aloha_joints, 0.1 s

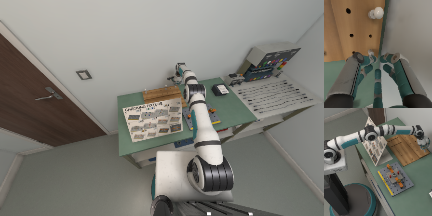R joints -3 75 35 0 48 36, 900 40 107, 37 2 -93, 77 -56 30, 27, tips 0 -22 146, 20 -7 146, 13 17 147, -12 17 146, -21 -7 146. Torso joints 774. Base. Camera 18 187 861, 59 0 -81, 0 -100 0
[-0.046, 1.309, 0.613, 0.007, 0.832, 0.630, 0.17, 0.000, -0.022, 0.146, 0.020, -0.007, 0.146, 0.013, 0.017, 0.147, -0.012, 0.017, 0.146, -0.021, -0.007, 0.146, 0.774, 0.000, 0.000, 0.000]

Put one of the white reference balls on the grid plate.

[-0.045, 1.331, 0.601, 0.011, 0.824, 0.619, 0.17, 0.000, -0.021, 0.146, 0.020, -0.007, 0.146, 0.012, 0.017, 0.147, -0.012, 0.017, 0.146, -0.021, -0.007, 0.147, 0.774, 0.000, 0.000, 0.000]
